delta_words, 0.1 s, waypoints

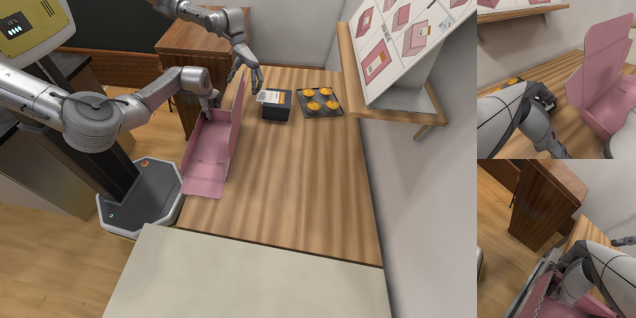R -134 634 688, 3 98 -18, 21 17 96, 8, tips 15 32 134, 25 55 136, 7 56 135, -11 56 131. L -3 534 747, -28 91 -31, -87 -10 48, 104, tips 9 10 133, 25 -112 135, 6 -113 135, -12 -114 131. Base. Camera 1478, -2 81 58, 100 3 0

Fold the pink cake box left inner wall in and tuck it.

R right 0 tipaway 0 open 1t500501500i500502500m500502500r500501500 L right 4 down 3 away 4 cw 9 tipright 4 close 1t500499500i500499500m500500500r500500500 B500500500
